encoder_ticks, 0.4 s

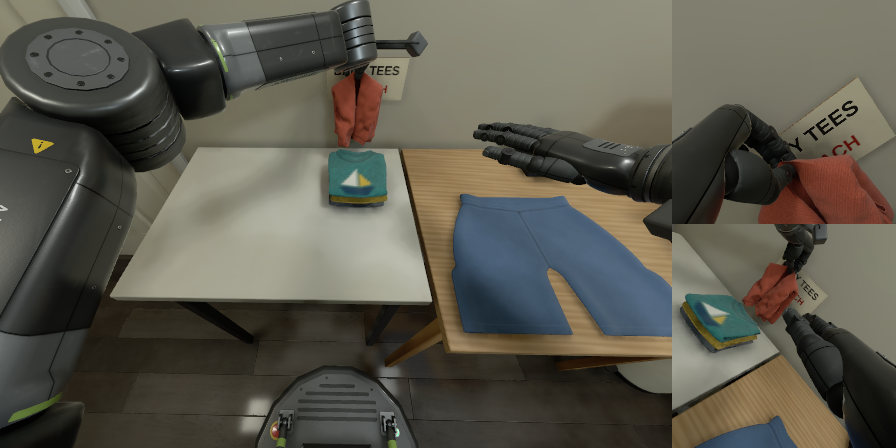R joints 147 91 -118 134 -96 49 -158, 440 -272 964, 30 16 -94, 83 44 34, 30, tips 56 104 74, 27 143 97, 4 153 102, -18 145 98, -40 123 85. L joints 118 0 -108 54 53 -49 73, 773 -45 1004, 49 -4 -87, -87 6 -50, 0, tips 14 -46 122, 20 -58 126, 4 -56 125, -13 -50 122, -28 -52 110. Torso joints 167. Base. Camera 168 -1 1237, 59 1 -81, 1 -100 0
3719,3087,708,3574,950,2609,246,30,56,104,74,27,143,97,4,153,102,-18,145,98,-40,123,85,3395,2053,824,2663,2651,1493,2877,0,14,-46,122,20,-58,126,4,-56,125,-13,-50,122,-28,-52,110,167,0,0,2048

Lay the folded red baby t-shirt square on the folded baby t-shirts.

3719,3087,708,3574,950,2609,246,29,56,104,74,27,144,97,4,153,102,-18,145,98,-40,123,86,3376,2042,830,2636,2669,1496,2850,0,20,-77,103,20,-33,114,5,-46,120,-13,-50,122,-28,-53,110,167,0,0,2048
